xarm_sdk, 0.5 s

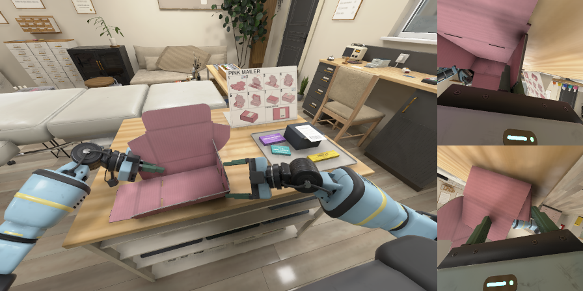R 473 -119 78, 42 83 -37, -80 14 -58, 86. L 602 101 46, 0 -87 -50, 100 0 -1, 3. Base. Head -14 41. Camera 210 -21 458, 74 -18 -65, -24 -97 0
right.set_servo_cartesian([473.2, -119.4, 78.2, -122.7, 46.0, -51.6])
right.set_gripper_position(664)
left.set_servo_cartesian([602.2, 100.6, 46.0, -179.1, 60.0, 91.0])
left.set_gripper_position(20)
base.move(0.0, 0.0, 0.0)
head.move(-14.0, 40.6)

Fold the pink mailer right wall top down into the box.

right.set_servo_cartesian([496.9, -113.1, 82.9, -127.2, 41.8, -55.6])
right.set_gripper_position(625)
left.set_servo_cartesian([601.4, 99.4, 43.3, -179.2, 59.7, 90.5])
left.set_gripper_position(0)
base.move(0.0, 0.1, 0.0)
head.move(-13.9, 40.5)
